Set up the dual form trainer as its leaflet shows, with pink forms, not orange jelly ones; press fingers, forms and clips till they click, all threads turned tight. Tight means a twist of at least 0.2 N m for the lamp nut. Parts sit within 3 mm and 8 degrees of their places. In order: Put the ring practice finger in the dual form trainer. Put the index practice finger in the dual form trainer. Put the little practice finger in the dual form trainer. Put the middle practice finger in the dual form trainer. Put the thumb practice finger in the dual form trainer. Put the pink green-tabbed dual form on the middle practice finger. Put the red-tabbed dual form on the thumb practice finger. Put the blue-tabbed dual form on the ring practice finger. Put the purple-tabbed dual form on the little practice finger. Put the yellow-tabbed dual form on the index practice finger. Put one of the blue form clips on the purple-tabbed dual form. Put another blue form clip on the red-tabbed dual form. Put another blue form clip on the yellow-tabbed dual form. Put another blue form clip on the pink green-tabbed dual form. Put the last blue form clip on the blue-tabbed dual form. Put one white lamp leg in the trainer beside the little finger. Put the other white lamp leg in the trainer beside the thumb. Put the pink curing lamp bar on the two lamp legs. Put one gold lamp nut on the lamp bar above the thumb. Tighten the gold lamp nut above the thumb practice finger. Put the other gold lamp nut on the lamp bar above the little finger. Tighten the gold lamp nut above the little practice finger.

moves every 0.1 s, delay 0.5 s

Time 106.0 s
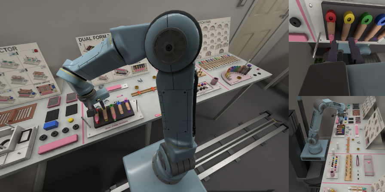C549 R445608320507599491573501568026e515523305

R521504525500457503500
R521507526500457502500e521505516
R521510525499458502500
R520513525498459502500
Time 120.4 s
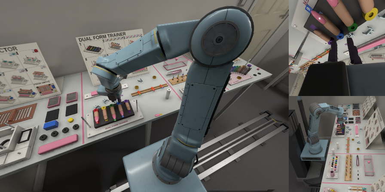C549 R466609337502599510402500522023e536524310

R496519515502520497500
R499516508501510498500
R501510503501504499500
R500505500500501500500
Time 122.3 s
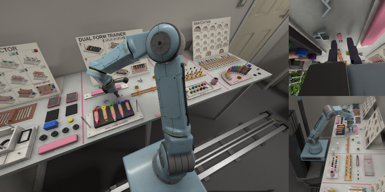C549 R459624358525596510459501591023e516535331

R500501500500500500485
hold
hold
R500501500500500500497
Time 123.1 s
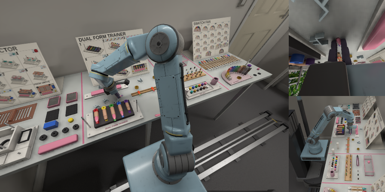C549 R460627358525596510459501591009e515537332

R500490499500501500500
R503479495500507500500
R507472490500515500500
R512470482500527500500
R515473476500537500500e510485474
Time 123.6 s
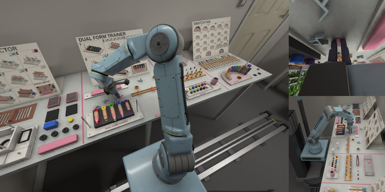C549 R460627358525596510459501591009e515537332

R517479473500541500500e511486474
R518484471500543500500
R517488471499543500500
R517492471499543500500
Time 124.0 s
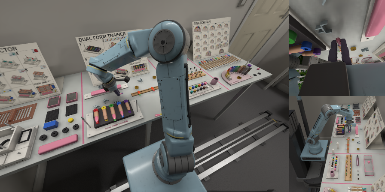C549 R462617355527596506475501597009e517533327

R516497472499542499500
R515501474500539499500
R512507479500533500500
R509512484500525500500
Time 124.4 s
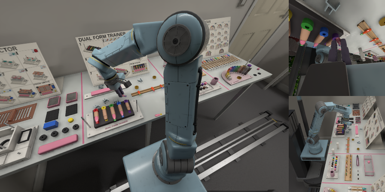C549 R470608343525596490536500593009e522526314

R506514491499514500500
R503512496499506500500
R500507499500502500500
hold
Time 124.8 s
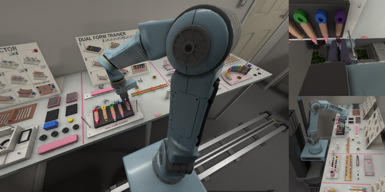C549 R476607331515596477583500555009e524521298

hold
hold
hold
hold
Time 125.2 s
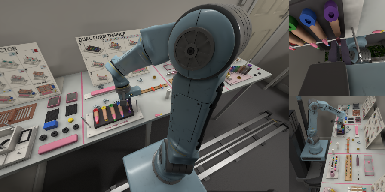C549 R478613328511596473592500538009e525520295

hold
R500503500500503500500
R500505500501505500500
R501506500
R500506500
R500505501500501500500
R500503500
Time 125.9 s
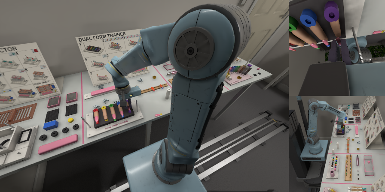C549 R478613328511596474592500538009e525520295

R500504500
R500506499
hold
hold
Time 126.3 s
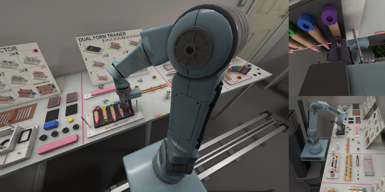C549 R478615328509596474594500534009e525520296

R501506499
R501508499
R501509499
hold
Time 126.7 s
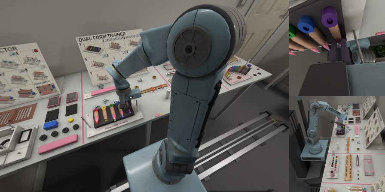C549 R478616328509596474594500533009e525520297

hold
R501506499
R501504499
R501502499
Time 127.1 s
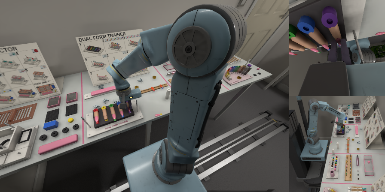C549 R478616328509596475594500533009e525520297

R500500500
R500499500
R500498500
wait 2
R500498500500500500509
hold
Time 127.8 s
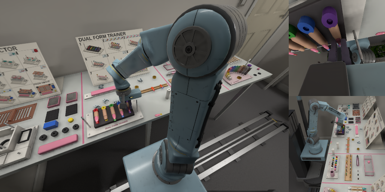C549 R478616328509596474594500533009e525520296

hold
hold
R500498500
R500493500
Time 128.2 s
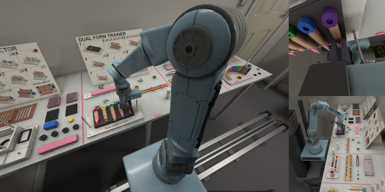C549 R478616328509596474594500533009e525520296

R500485500
R500475500
R500465500
R500457500
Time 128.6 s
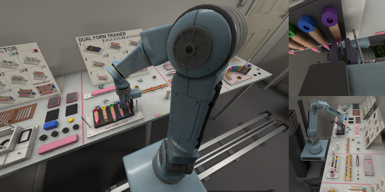C549 R478615328509596474594500533018e525520296

R500456500
R500462500
R500471500
R500481500
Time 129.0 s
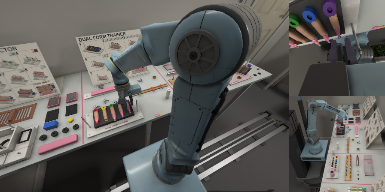C549 R478607328509596474594500533018e525519291

R500490500
hold
hold
hold
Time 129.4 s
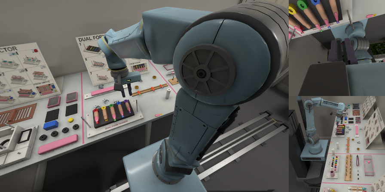C549 R478589328509596475594500533018e524518281

B500503500
B500513500
R499500500 B500526500
B500539500
B500549500
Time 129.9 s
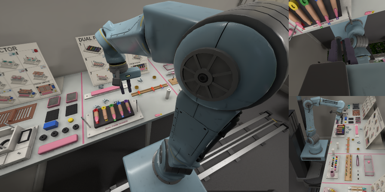C549 R478585328509596474594500533018e524518279

B501556500
B501559500
B500558500
B500554500
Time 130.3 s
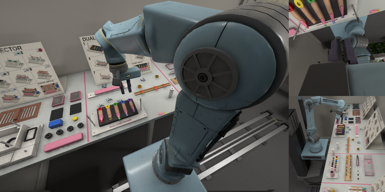C549 R478585328509596474594500533018e526518280

B500547500
B500536500
B500524500
B500511500
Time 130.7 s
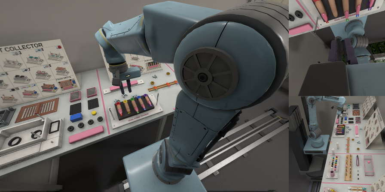C549 R478585328509596474594500533018e527518280

hold
hold
hold
hold
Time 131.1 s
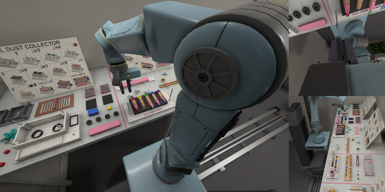C549 R478585328509596474594500533018e526518280

hold
R504496501500499500509
R509492501500498500500
R521490503501493501500
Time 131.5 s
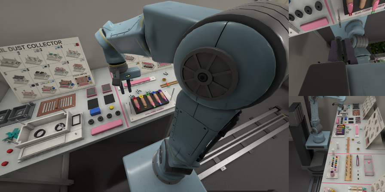C549 R478585328509596474594500533018e524518279

R533492506502487501500
R546497508503480502500
R555502510504474502500
R560507510504471503500
R560512511504470503500
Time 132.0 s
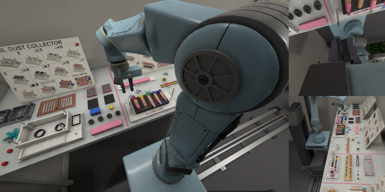C549 R480583328510596475594500535027e524518277

R559516511503470504500
R559518510503469504500e501501493
R558521510503470504500
R556524510502470505500
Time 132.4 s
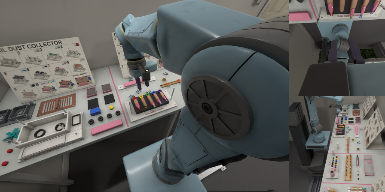C549 R499582332513598482580501560027e524518266

R554527510501470505500
R553530509501471505500
R550534508501473504500
R545538508500476504500
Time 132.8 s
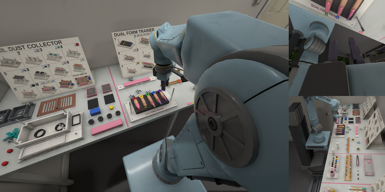C549 R525588336512599492546502589027e525519260

R534537506500481503500
R523534504500487502500
R511525502500493500500
R505517501
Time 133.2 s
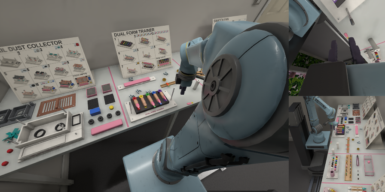C549 R546598340506600498508502600027e529518267

R501507500
hold
hold
hold
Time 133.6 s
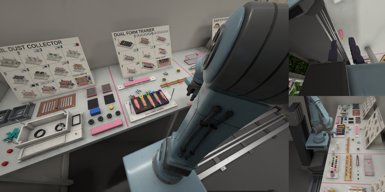C549 R564615343500600499474501597027e534518282

hold
hold
hold
R500504501
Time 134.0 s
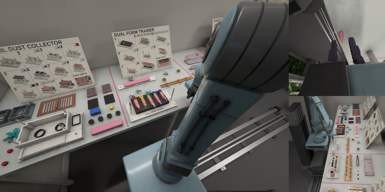C549 R565620343501600499472502596027e536518285

R500509501
R500515502500500501500
R500517502
R500514502
R499509501
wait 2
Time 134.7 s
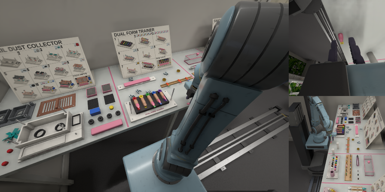C549 R565623343501600499472502596027e536519287

R500502500500500500483
hold
hold
hold
